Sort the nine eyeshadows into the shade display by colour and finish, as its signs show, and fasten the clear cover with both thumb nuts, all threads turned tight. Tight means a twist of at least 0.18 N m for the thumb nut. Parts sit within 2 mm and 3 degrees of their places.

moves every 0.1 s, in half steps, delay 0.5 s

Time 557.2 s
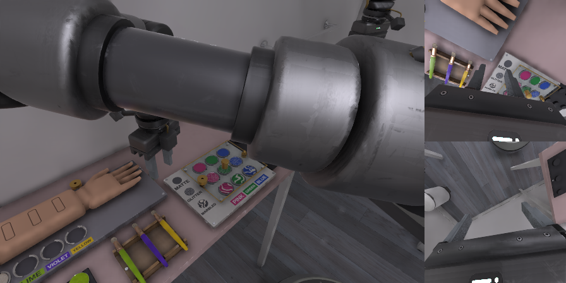C539 R616579446500600500411500454110e674494433 L468611354500600500532500595043e453520300

L463500492500394500500e498502485
L461500493500392500500e499498491
L459498494500390500500e500488493
L456500494500390500500e501496497
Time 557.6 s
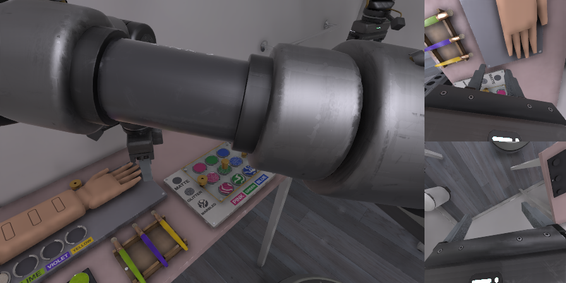C539 R616579446500600500411500454110e674494433 L460611353500600500457500590043e452522297

L449500496498392501500e500500500
L441500499500392500500
L426500505500398500500
L409500513500410500500
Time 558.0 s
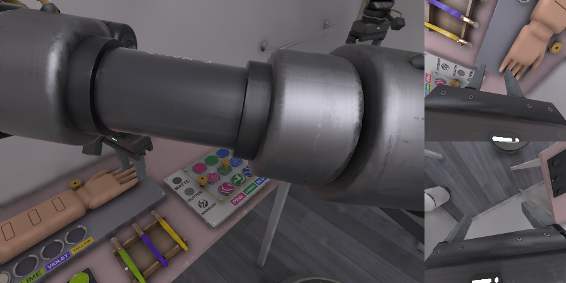C539 R616579446500600500411500454110e674494433 L453611352501600500407500537043e452522295

L399502522498436501500
L394506529499466503500
L402524531
L418546526501500502500
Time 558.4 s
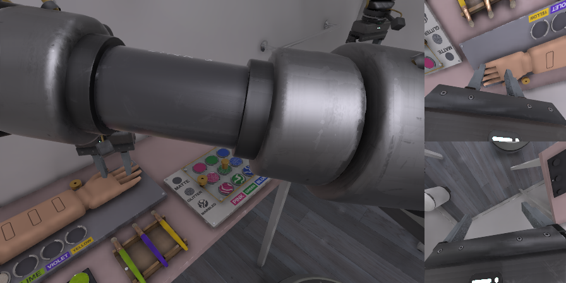C539 R616579446500600500411500454110e674494433 L442611351501600500407501462043e452523295

L443558518
L468556510
L489538505
hold
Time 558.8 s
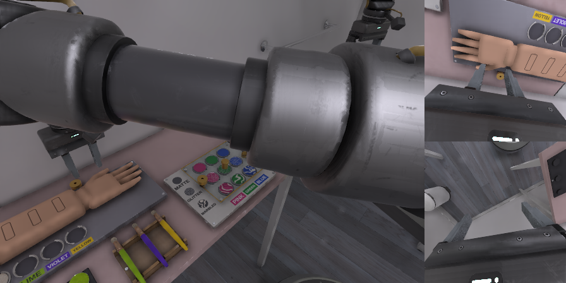C539 R616579446500600500411500454110e674494433 L421612355501600500429500430043e454526310

L500502500
L502500499
hold
hold
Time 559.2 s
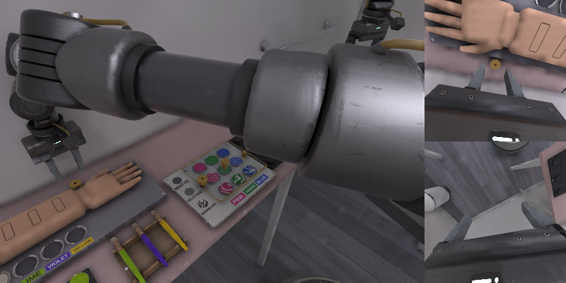C539 R616579446500600500411500454110e674494433 L411623359501600500429501430043e458535322

L498510501
L500522500
L500532500
L500534500
